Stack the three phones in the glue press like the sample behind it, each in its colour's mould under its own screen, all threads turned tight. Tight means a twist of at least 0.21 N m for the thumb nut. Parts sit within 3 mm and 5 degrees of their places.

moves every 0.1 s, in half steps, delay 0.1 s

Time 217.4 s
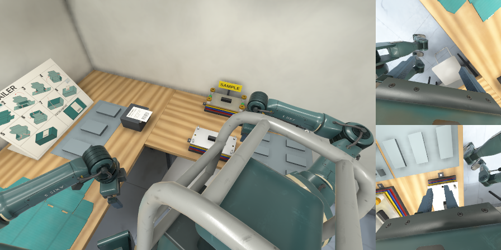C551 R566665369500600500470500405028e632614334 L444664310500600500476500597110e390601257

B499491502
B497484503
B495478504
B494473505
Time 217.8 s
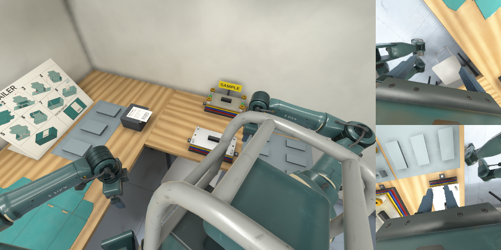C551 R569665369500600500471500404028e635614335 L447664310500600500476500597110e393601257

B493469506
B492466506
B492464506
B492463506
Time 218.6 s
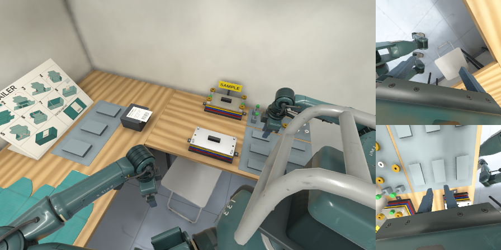C551 R593665375500600500474500403028e660614343 L474664311500600500472500596110e422601256

B494474505
B496479504
B497485503
B498491502
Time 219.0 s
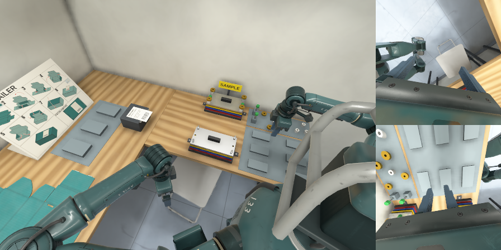C551 R603665377500600500475500403028e670614347 L485664312500600500471500596110e433601256

hold
hold
hold
hold
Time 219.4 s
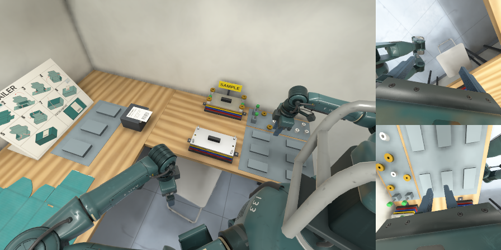C551 R605665378500600500476500403028e672614347 L487664312500600500471500596110e436601256

hold
R498502508500492500500
R498506517500482500500
R497508528500472500500
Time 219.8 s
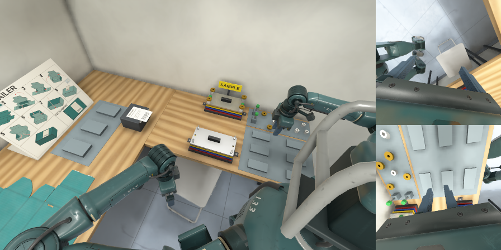C551 R605665379500600500479500402028e672614348 L486664312500600500471500596110e435601256

R494510533500468500500
R493510535500464500500
R495510536500462500500
R494510537500462500500
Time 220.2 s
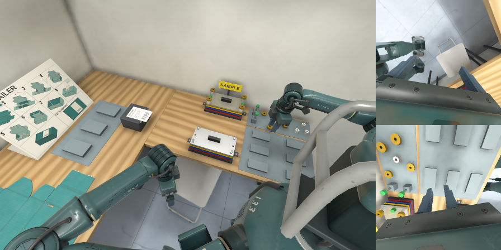C551 R604668386500600500503500400028e669615350 L486664312500600500471500596110e436601256

R494512537500462500500
R495512536500462500500
R495510536500464500500
R495510536500464500500
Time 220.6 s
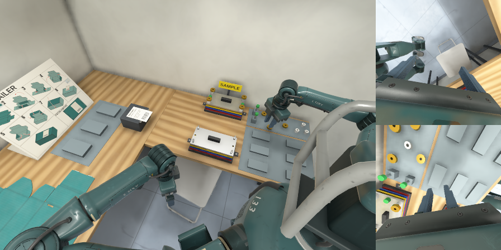C551 R603670393499600500531500405028e666615353 L486664312500600500471500596110e436601256

R495510536500462500500
R494510537501462498500
R494510537501462498500
R495510536500462500500
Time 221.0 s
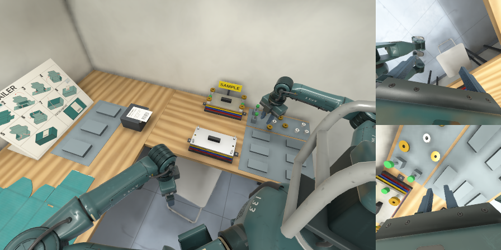C551 R602672401499600500555501416028e662616356 L486664312500600500471500596110e436601256

R495510536500464500500e480494512
R493512535500464500500e477494515
R494510537500462500500e477502515
R495510536500462500500
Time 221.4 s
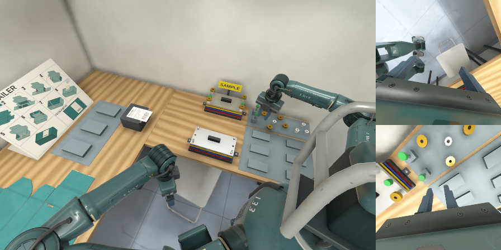C551 R601674409499600500575501434028e657615360 L486664312500600500471500596110e436601256

R495510536500464500500
R493512535500464500500
R494510533500466500500
R495508527500472500500
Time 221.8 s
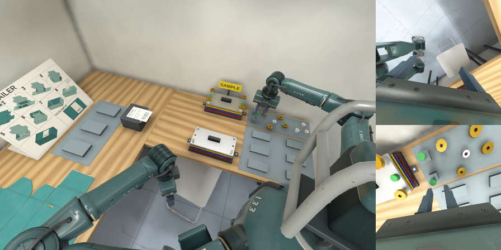C551 R600677417498600500590501456028e652617363 L486664312500600500471500596110e436601256

R497506519500480500500
R499502511500490500500
hold
hold
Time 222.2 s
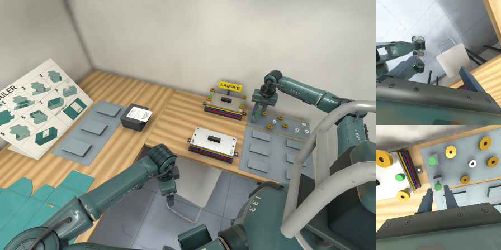C551 R599678420498600499595501468028e648618364 L486664312500600500471500596110e436601256

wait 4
R500512500
R499522502
R499528502
R500522500500498500500
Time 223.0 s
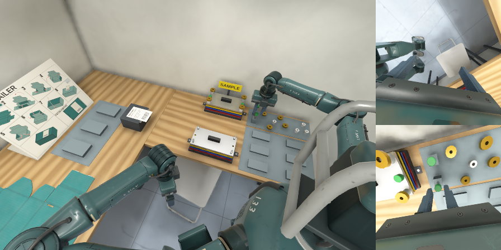C551 R599680420498600500595501468028e648618365 L486664312500600500471500596110e436601256

R501514498
hold
hold
hold
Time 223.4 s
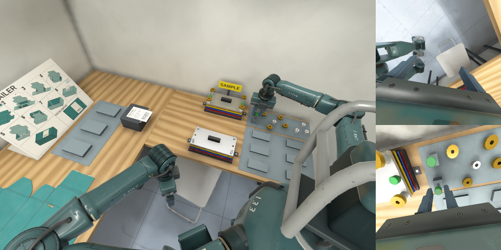C551 R599683420498600500595501468028e648620365 L486664312500600500471500596110e436601256

R501500503500500500485
hold
R500500500
hold
hold
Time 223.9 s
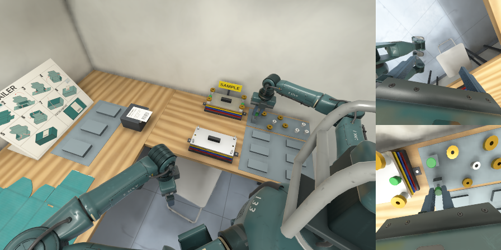C551 R599683421498600500595501468017e648620365 L486664312500600500471500596110e436601256

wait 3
R500480500
R500458500
R500442500
R497440496
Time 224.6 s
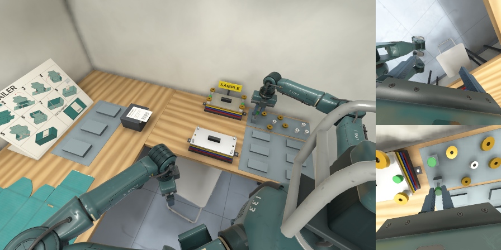C551 R599679421498600500595501468017e648618365 L486664312500600500471500596110e436601256

R478446473
R459456445
R444466426
R438474420500502500500e498480499
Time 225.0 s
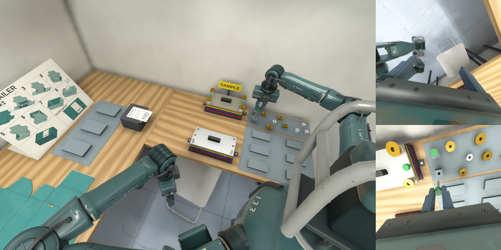C551 R595668415498600500595501469017e649614364 L486664312500600500471500596110e436601256

R435480417
R435482417
R435480417
R435480417
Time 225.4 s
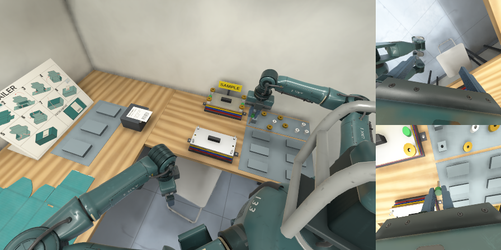C551 R583663400499600500595501468017e648611364 L486664312500600500471500596110e436601256

R434480414
R435486417499500502500
R441502422
R447522432e462500512
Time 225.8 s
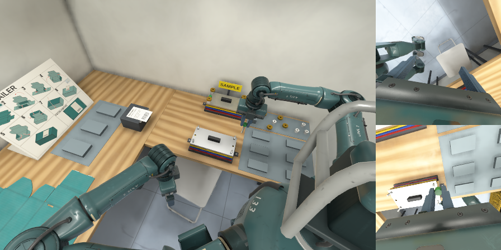C551 R569659382499600499595500468017e641609367 L486664312500600500471500596110e436601256

R462536451e470506509
R477536470e481508506
R491524486
hold
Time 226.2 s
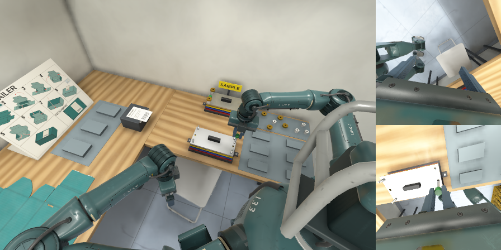C551 R559665369499600499595500468017e634610369 L486664312500600500471500596110e436601256

R499500502499498502500
R499500502
R500500500500500500500
hold
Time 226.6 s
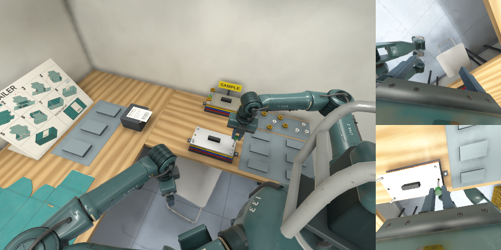C551 R559666369498600498595501468017e634610369 L486664312500600500471500596110e436601256

hold
hold
R501502503
R503506504
R503510504499500497500
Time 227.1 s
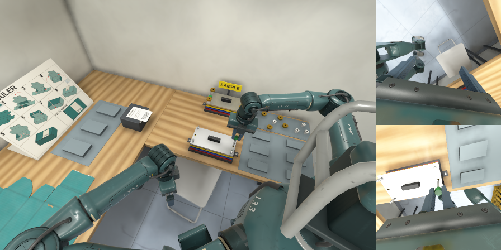C551 R559666369499600498595501468017e634610369 L486664312500600500471500596110e435601256

R502510501
R500512500
R500512500
R500512500
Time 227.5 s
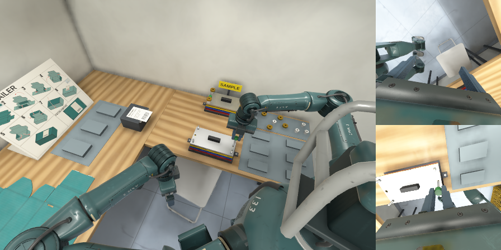C551 R560668369500600498595500468017e634611369 L486664312500600500471500596110e435601256

R500510500
R500510500
R500510500
R500512500
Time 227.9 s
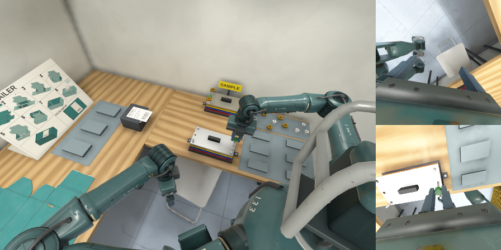C551 R560670369500600498595500468017e634612369 L486664312500600500471500596110e435601256

R501512498
R501512498
R500512500
R500512500
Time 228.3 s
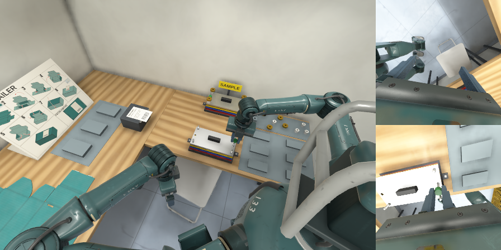C551 R560673369500600498595500468017e634613369 L486664312500600500471500596110e435601256

R500510500
R500510500
R500512500
R500512500
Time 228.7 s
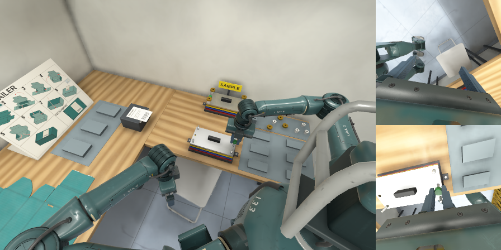C551 R560675369500600498595500468017e634615369 L486664312500600500471500596110e436601256

R500510500
R500510500
R500512500
R498512499
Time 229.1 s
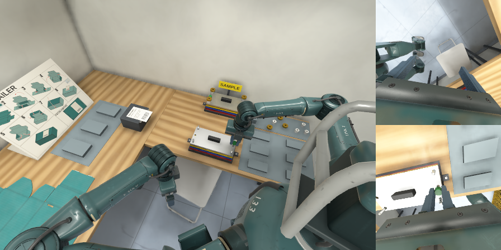C551 R560678369500600498595500468017e633616369 L486664312500600500471500596110e435601256

R498510499
R500510500
R501512498
R501512498
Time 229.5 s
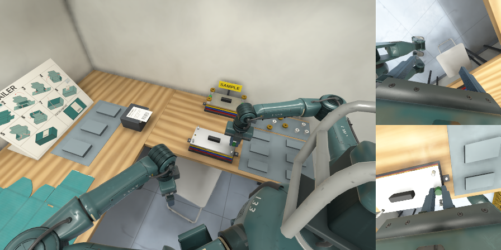C551 R560680369500600498595499468017e633617370 L486664312500600500471500596110e436601256

R500512500
R498510499
hold
hold
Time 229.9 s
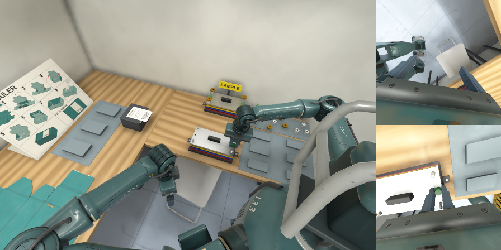C551 R560682369500600498595499468017e633618370 L486664312500600500471500596110e436601256

R500502500499500502500
hold
hold
R498502499500500500510
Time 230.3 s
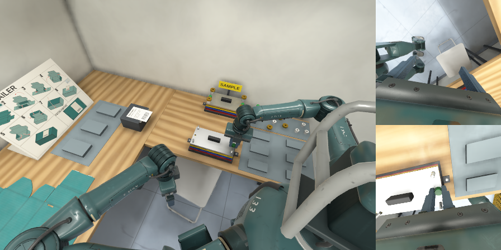C551 R560682369500600498595500468017e633618370 L487664312500600500471500596110e435601256

hold
hold
hold
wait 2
R504478502
